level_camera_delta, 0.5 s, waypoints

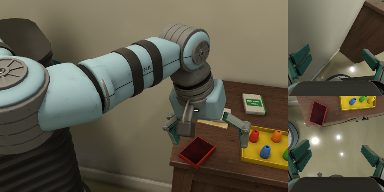R 130 411 387, 32 94 8, 87 -26 -41, 120. L -317 580 899, 80 54 25, 41 -21 -89, 120. Camera 1388, 0 61 79, 100 0 0

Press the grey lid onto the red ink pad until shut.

R560570546467439480500 L500500500
